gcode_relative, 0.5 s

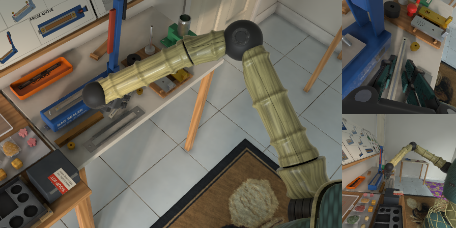R 812 -369 32, 2 -63 -77, -100 -3 0, 25. Base. Camera 307 359 1172, 22 -55 -81, -86 -50 10

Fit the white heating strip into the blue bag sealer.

G91 G1 X-0.5 Y-19.3 Z-4.1 A19.2 B0.7 C0.1 S25.1
